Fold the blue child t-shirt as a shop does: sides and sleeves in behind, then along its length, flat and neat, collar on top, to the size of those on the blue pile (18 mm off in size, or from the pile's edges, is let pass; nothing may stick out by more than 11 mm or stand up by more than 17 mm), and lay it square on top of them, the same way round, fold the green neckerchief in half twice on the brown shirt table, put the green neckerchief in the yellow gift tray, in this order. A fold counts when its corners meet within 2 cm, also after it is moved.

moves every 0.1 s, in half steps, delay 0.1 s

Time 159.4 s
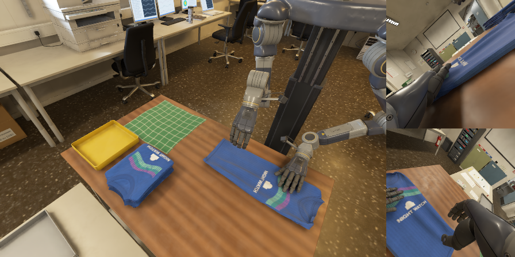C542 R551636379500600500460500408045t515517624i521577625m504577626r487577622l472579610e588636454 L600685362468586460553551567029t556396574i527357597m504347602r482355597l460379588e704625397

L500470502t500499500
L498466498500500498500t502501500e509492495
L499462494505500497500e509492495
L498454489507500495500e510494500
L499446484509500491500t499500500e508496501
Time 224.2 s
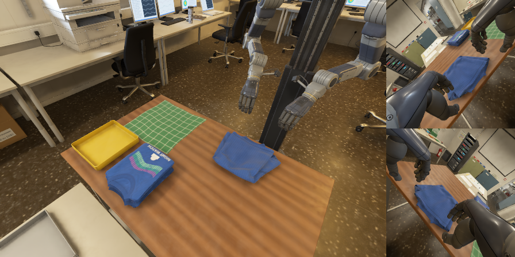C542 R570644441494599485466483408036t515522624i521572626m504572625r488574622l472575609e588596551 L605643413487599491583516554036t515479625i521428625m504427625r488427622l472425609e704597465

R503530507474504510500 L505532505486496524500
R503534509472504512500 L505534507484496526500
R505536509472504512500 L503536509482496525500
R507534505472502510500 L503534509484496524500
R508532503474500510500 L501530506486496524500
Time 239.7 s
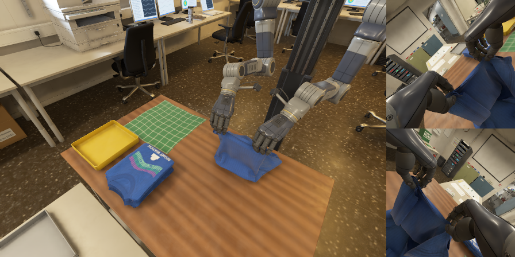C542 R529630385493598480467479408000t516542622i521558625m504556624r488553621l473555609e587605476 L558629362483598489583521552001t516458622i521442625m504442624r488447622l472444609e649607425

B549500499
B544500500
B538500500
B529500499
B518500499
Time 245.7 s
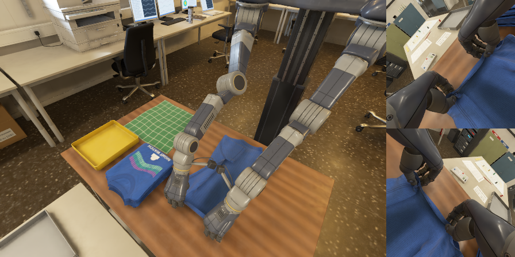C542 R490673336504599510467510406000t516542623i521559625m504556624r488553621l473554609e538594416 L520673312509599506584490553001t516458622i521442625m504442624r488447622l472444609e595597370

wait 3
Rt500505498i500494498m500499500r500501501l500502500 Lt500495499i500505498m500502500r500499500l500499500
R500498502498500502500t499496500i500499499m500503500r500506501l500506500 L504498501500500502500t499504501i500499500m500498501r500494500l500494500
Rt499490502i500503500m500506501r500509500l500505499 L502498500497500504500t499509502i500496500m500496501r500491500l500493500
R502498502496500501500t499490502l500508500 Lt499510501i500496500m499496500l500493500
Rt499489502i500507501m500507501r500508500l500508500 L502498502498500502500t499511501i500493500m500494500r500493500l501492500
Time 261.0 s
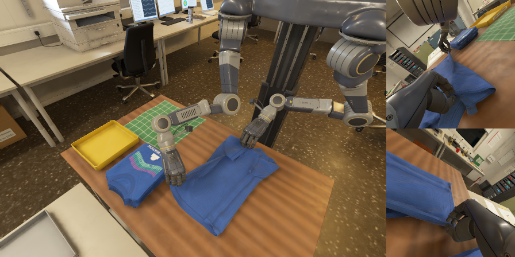C542 R487667355503600494541493409001t516543622i520559625m504559624r488555622l472557609e536619418 L562666404481597483574526563000t516458622i521443625m504443625r488447622l472445609e666616401

Lt500493498i500507498
hold
Lm500503499r500501500
Li499507498l501501500
Lt500492497
Li499508497m500504498r500501500
Ll500501500
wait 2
L501502504500498500500m500503499
R502498500 L501506506502498498500
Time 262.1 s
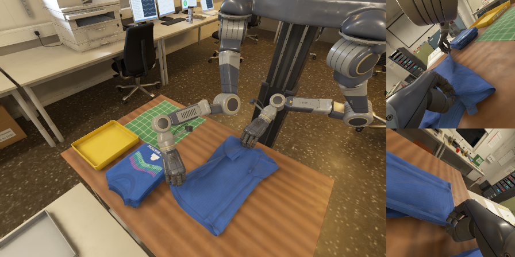C542 R487667355503600494541493409001t516543622i520559625m504559624r488555622l472557609e536619418 L563667405481597483573526563000t516458622i521443625m504444625r488448622l473447609e666617401

L501512508503498496500
L501516508503496496500
R500498500 L500516510503496496500
R500496500 L498514510505496497500
R500496500500498500500 L499514508505498497500
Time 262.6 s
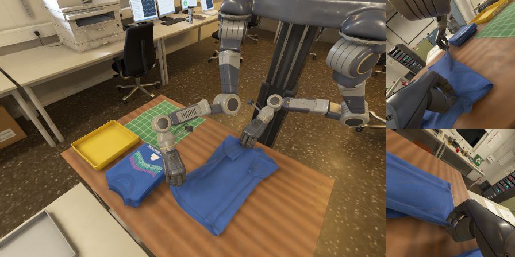C542 R487666354503600494541493409001t516543622i520559625m504559624r488555622l472557609e536619418 L562671407484598486572521566000t516458622i521443625m504444625r488448622l473447609e663618403

L499514508503498496500
R502498500 L499514508503498496500
R502496498502500502500 L501512508
L501510506502498498500
R500496498 L499506504i500507498
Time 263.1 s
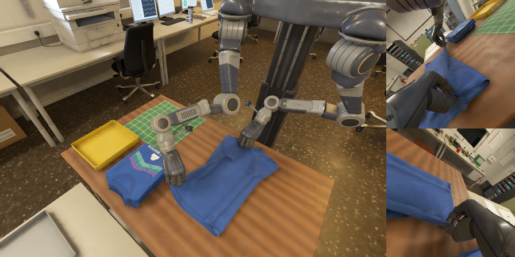C542 R487666354502600495542494409001t516543622i520559625m504559624r488555622l472557609e536619418 L562674408487598488571518568000t516458622i521443625m504444625r488448622l473447609e661619403

R500496498500498500500 L500504502502500498500t500494498
R500496498 L502504502503500496500t500495498i500506498
R500496498 L500502502t500497499i500504498m500501499r500498500l500498500
R500496498502500500500 L500502500503500496500t499504501i500499500m500498500r500494500l500494500
R500494498 L498502500t499508501i500496500m500496500r500492499
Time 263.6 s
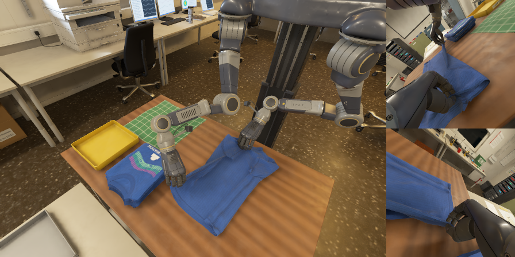C542 R487665353502600495543495410001t516543622i520559625m504559624r488555622l472557609e536618417 L562674408489599490571515568001t516459623i521443625m504443625r488446622l473444609e660620404

R501492496 L496502497503500496500t499510502i500495501m500495501r500492500l500494500
R501492494500498500500 L496502497503500496500t500510501i500493500m500493500r500493500l500493500
R501492492502498500500 L498502498503500496500t500511501i500493500m500493500r500495500l500493500
R502492490502498502500 L498502498t500512501i500493500m500493500r500496500l500494500
R502492488502498502500 L497502495502500498500t500512501i500493500m500494501r500495500l500495500
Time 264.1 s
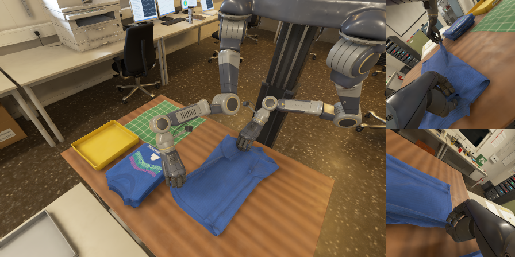C542 R487663351502600497544496410001t516543622i520559625m504559624r488555622l472557609e535617415 L561674407492599492572511569021t515470624i521434625m504434625r488436621l472434609e659621404

R502492486504498501500 L498502498505500497500t500510501i499494500m500497501l500496500
R502492486504498501500 L498502498t500509501i500499500m500500501
R504494486504498503500 Lt500503501i500499500r500502500l500502500
R506496487502498502500 L500500500t501493499i500504499m500502499r500504500l500504500
R506498487504496503500 L502496502t501486497i500506499m500502498
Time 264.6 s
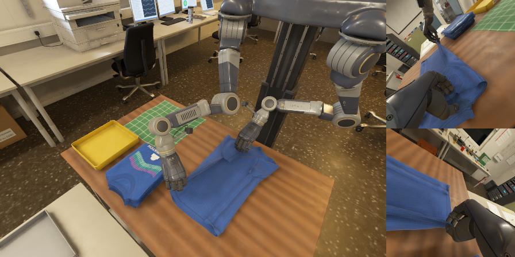C542 R488662347500600500546500411001t516542622i520559625m504559624r488555622l472557609e534615412 L560674407494600494572509569029t515476624i521431625m504432626r488434622l472433609e658621404

R506502485506496503500 L502492502t501484497i500507499m500503499
R509504481507496505500 L500488500
R513506482507496505500 L500486500t499509502i500497501m500499501r500496500l500496500
R515508480507494505500 L502486502t499512503m500498501
R513508480509494506500 L502486502
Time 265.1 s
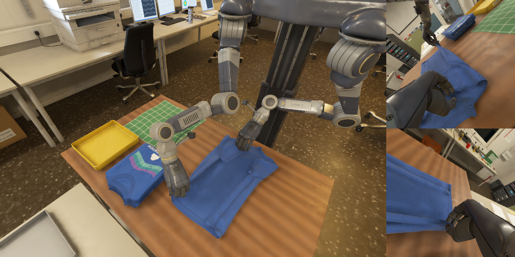C542 R490664342496600506550508414001t516542622i520558625m504559624r488555622l472557609e533612409 L560671407494600494572509569021t515470624i521434625m504434625r488433622l472431609e658621404

R513508482509496506500 L500484500500502500500
R513508484507496505500 L502482498m500499500
R514510486505496505500 L504480499498502500500t500501500
R514510488506498503500 L504478499498502502500i500499500l500499500
R514512486508498503500 L507476497497504504500
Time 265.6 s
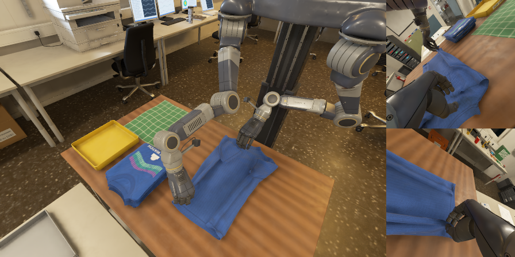C542 R493667337491599514552516416001t516542622i520558625m504559624r488555622l472557609e532610407 L561666406493600493573510568026t515474624i521433625m504432625r488432622l472430609e659620404

R512512486507498505500 L507474495497504504500
R512514488507498505500 L505476495498504502500
R514514488506498503500 L505478497498504502500t500501500r500499500
R510512489503498505500 L505480497498504502500
R509510493504498503500 L505482497498504502500
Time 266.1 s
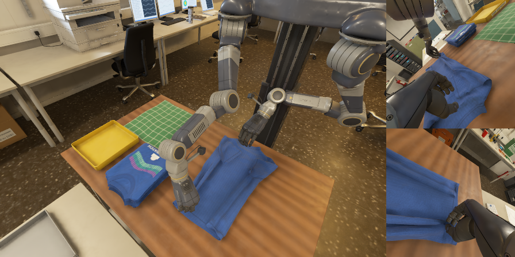C542 R496671334487597520553524419001t516542622i520558625m504559624r488555622l472557609e531607404 L562660404491599492575513564027t515474624i521432625m504432625r488431622l472429609e663618404

R507506495504498503500 L504486499
R505502497 L502492500500502502500
hold
R502500502
L502500502
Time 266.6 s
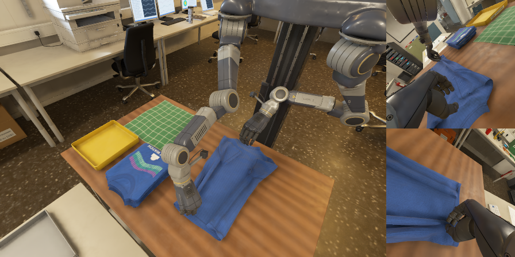C542 R497672333486597521553526419001t516542622i520558625m504559624r488555622l472557609e530606403 L562658404489599491576514563027t515475624i521432625m504432625r488431622l472429609e664617403

hold
Lm500499500
L499500504498502502500
L496500510497504504500t500501500i500499500m500499500r500499500l500499500
L496502515495506507500
R502498502 L493504521492508511500t500502500i500498500m500499500r500498500l500498500
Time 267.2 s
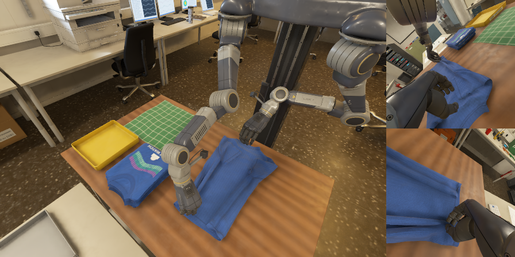C542 R497672333486597521553526419001t516542622i520558625m504559624r488555622l472557609e530606404 L562658405487599490577516561029t515475624i521432625m504431625r488431622l472429609e665617403

L490506525490512513500m500499500r500499500
R503498505 L487506528489514517500m500498500r500499500
L485506530489514519500i500499500r500499500l500499500
R503498505 L485508530489514519500t500501500i500499500l500499500
R503498505 L485508528489516517500r500499500
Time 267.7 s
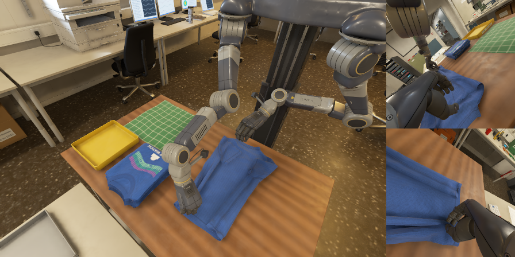C542 R498672333486597521553526419001t516542622i520558625m504559624r488555622l472557609e531607404 L558660411472594483580533550032t515477624i521430625m504429625r488429622l472427609e665618398

R503500505 L488508526491514517500i500499500m500499500l500499500
R503500505 L488510524491514517500
R503498505 L487512520491514517500t500501500r500499500
R503498505 L487514518493514517500
L487516520493514517500
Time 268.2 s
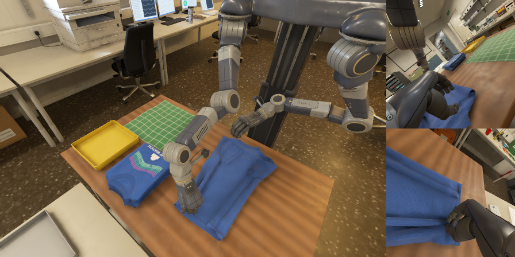C542 R498672334486597521553526419001t516542622i520558625m504559624r488555622l472557609e532607405 L553662417455587480580550535034t514478624i521428625m504428625r488428622l472426609e662619393

R503498505 L487518520493516517500
L485518518495516517500i500499500l500499500
L487518516496514515500
R502498502 L490516515496510514500
L492512511496508512500
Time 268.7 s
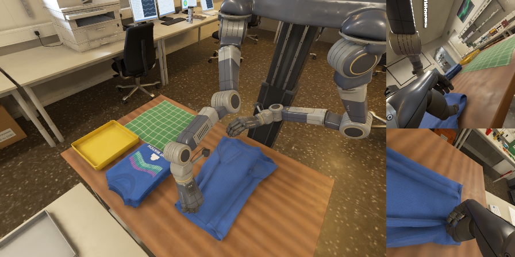C542 R499672334486597521553526419001t516542622i520558625m504559624r488555622l472557609e533608405 L549667422439578483575563521035t514478624i521428625m504428625r488427622l472425609e658622388

L495508507499506508500
L497504506499504504500
hold
hold
hold
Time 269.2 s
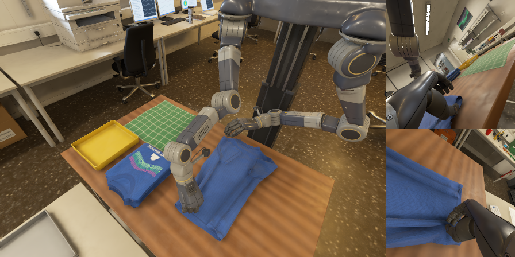C542 R499672335486597521553526419001t516542622i520558625m504559624r488555622l472557609e533608405 L547668423435574484572567517035t514478624i521428625m504428625r488427622l472425609e656623387

L498500502
L496502501
L492504501
L488504500500498500500
L486504498
L486504498500498500500
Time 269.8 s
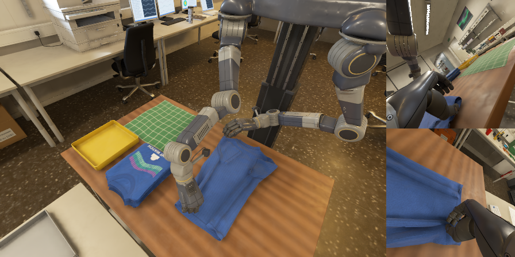C542 R499672334486597521553526419001t516542622i520558625m504559624r488555622l472557609e533608405 L545669423435574484572567518035t514478624i521428625m504428625r488427622l472425609e654624388

L486504498
L486504498
L486502496500498500500
L487502494
L487500492
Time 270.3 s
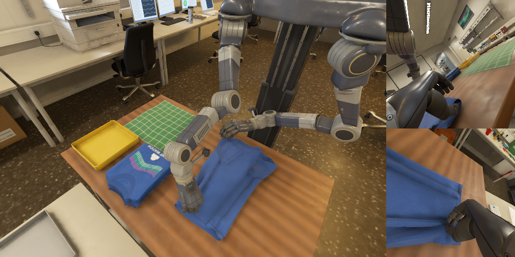C542 R499671334486597521553526419001t516542622i520558625m504559624r488555622l472557609e533608405 L541670421435574483572567519035t514478624i521428625m504428625r488427622l472425609e652625389

L487500490
R502500502 L487500490
L487500490500498500500
L489500490
L493500493
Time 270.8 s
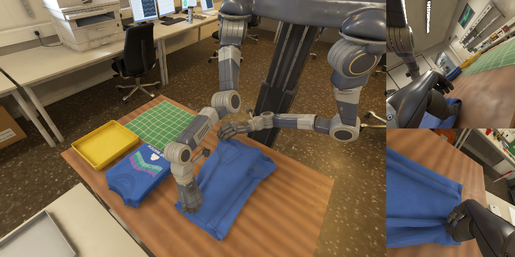C542 R499672335486597521553526419001t516542622i520558625m504559624r488555622l472557609e533608405 L537670418435574483572567520035t514478624i521428625m504428625r488427622l472425609e650626389

L497500493498498500500
L499498494498496500500
L503498492500496500500
L507498491500496500500
L510500489500496500500
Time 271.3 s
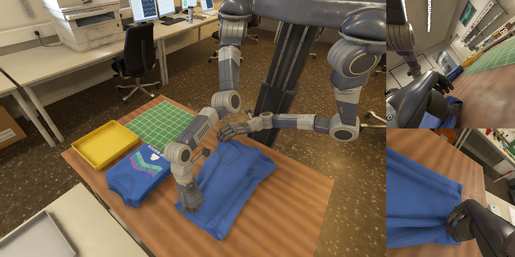C542 R499672335486597521553526419001t516542622i520558625m504559624r488555622l472557609e533608405 L538670415436575481571567522035t514478624i521428625m504428625r488427622l472425609e651625389

L510498489500494500500
L510498489500494500500
L510498489500494500500
L510498487500494502500
L510498487500494500500
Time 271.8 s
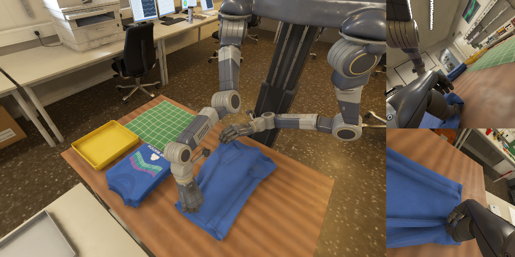C542 R499672335486597521553526419001t516542622i520558625m504559624r488555622l472557609e533608405 L540670412437574477570567526035t514478624i521428625m504428625r488427622l472425609e653624390

L510498487500494500500
L510496487500492500500
L512498486498492500500
L512498486498494500500
L512498488500494500500
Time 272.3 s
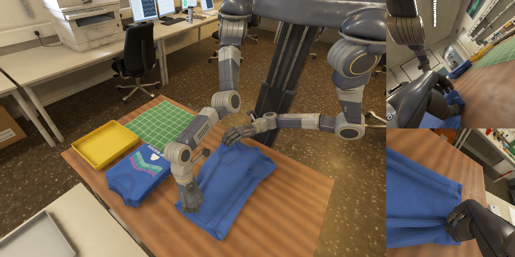C542 R499672335486597521553526419001t516542622i520558625m504559624r488555622l472557609e533608405 L543669407439574473568567530035t514478624i521427625m504428625r488427622l472425609e656623390

L512498488500492500500
L510496487500492500500
L510496489500494500500
L512498490500494500500
L512498488500492500500
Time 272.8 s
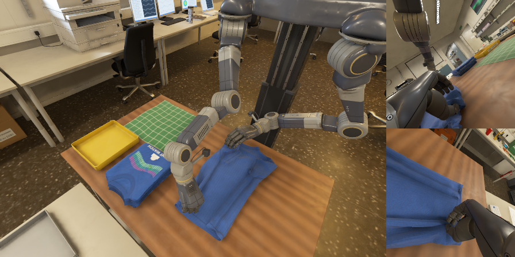C542 R499672335486597521553526419001t516542622i520558625m504559624r488555622l472557609e533608405 L546669404441575470566567534035t515478624i521427625m504428625r488427622l472425609e658622390

L510498487500492500500
L510498489498494500500
L509498491498494500500
L507498493500494500500
L507500495
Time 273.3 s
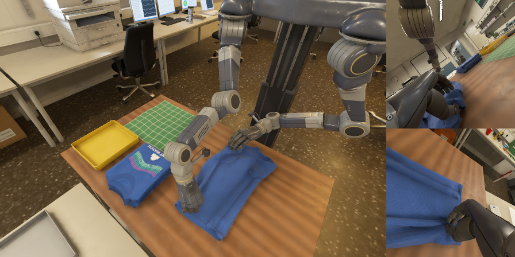C542 R499672335486597521553526419001t516542622i520558625m504559624r488555622l472557609e533608405 L549668400443575466564567538035t515478624i521427625m504428625r488427622l472425609e659621391

L505500497500498500500
hold
hold
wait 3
L499500504
L497500508500502500500
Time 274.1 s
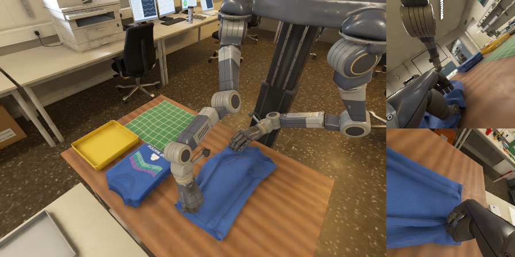C542 R499672335486597521553526419001t516542622i520558625m504559624r488555622l472557609e533608405 L549668400443575465564567539035t515478624i521427625m504428625r488427622l472425609e659621391

L492500513500506500500
L489500517500508500500
L489502519500508500500
L489502520500508500500
L487502520500508500500
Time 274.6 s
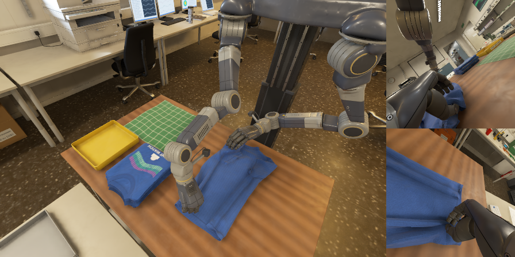C542 R499672335486597521553526419001t516542622i520558625m504559624r488555622l472557609e533608405 L546669404441575469566567535035t515478624i521427625m504428625r488427622l472425609e657622390

L487502520500508500500
L489502520500508500500
L491500519500508502500
L489500519500508502500
L489502519500508500500
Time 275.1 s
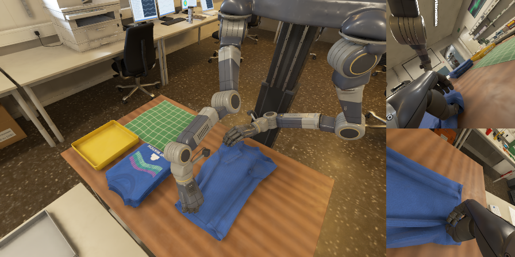C542 R499672335486597521553526419001t516542622i520558625m504559624r488555622l472557609e533608405 L543669409438574473568567530035t515478624i521427625m504428625r488427622l472425609e655624390

L491502519500510500500
L491502517500510500500
L489500517500508500500
L489500517498508500500
L489500519500508500500
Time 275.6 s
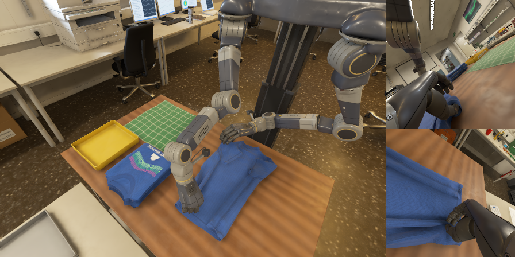C542 R499672335486597521553526419001t516542622i520558625m504559624r488555622l472557609e533608405 L540670413437574478570567524035t515478624i521427625m504428625r488427622l472425609e653625389

L489500519500508500500
L489500517500510500500
L489500517500510500500
L491500517500508500500
L491500517500508500500
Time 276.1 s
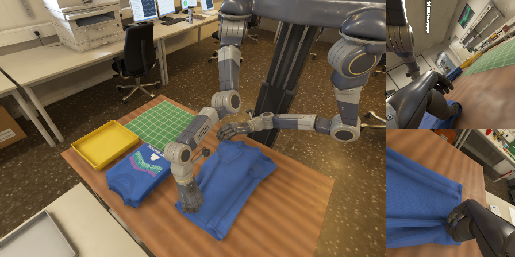C542 R499672335486597521553526419001t516542622i520558625m504559624r488555622l472557609e533608405 L537670418435574484572567518035t515478624i521427625m504428625r488427622l472425609e651625389

L496500514500508500500
L500500512500506500500
L505500509500504500500
L509500509
L513498508500502500500
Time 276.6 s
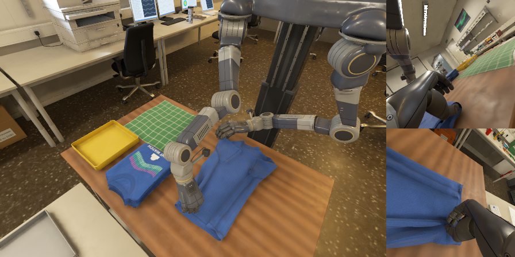C542 R499672335486597521553526419001t516542622i520558625m504559624r488555622l472557609e533608405 L537670421435574487573567515035t515478624i521427625m504428625r488427622l472425609e651625388

L515498508
L515498508
L517496509
L517496509
L517496511
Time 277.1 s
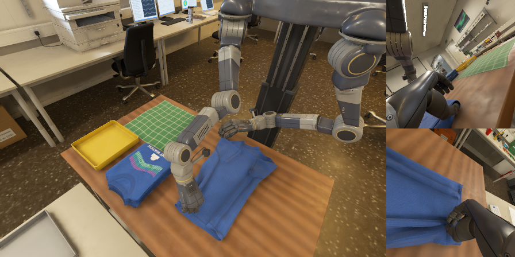C542 R499672335486597521553526419001t516542622i520558625m504559624r488555622l472557609e533608405 L541669423434574488573567514035t515478624i521427625m504428625r488427622l472425609e653624387

L519492511500500498500
L519490509501500496500
L517490505501498496500
L516490501501496496500
L515488496501496492500
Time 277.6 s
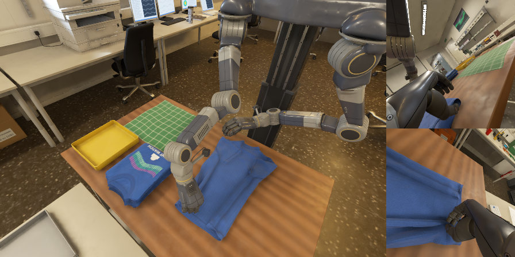C542 R499672335486597521553526419001t516542622i520558625m504559624r488555622l472557609e533608405 L546667424437576487575564516035t515478624i521427625m504428625r488427622l472425609e656623387

L514486490502494490500i500501500r500501500l500501500
L512482486502490486500
L513480484505488483500t501499500i500499500m500501500
L515478482505486479500i500501500e526486530
L516478478506484477500i500499500r500501500l501501500e523486534
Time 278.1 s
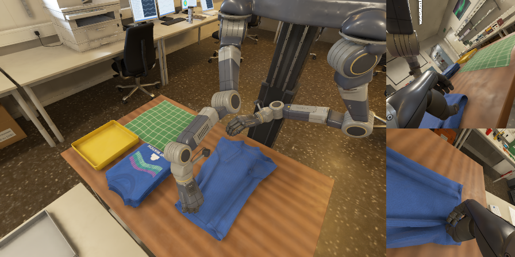C542 R499672335486597521553526419001t516542622i520558625m504559624r488555622l472557609e533608405 L550663419450585485582552525034t515478624i521428625m504429625r488428622l472426609e663619392

L516478478508484477500t500495499i500503499m500501499e515490533
L516478478508484477500t500498500i500503500m500502500r500502500l500502500
L516478478507484479500t500497500i500501500m500501500
L515480480507484481500t500501500i500501500m500501500
L513480480509484483500t500498500
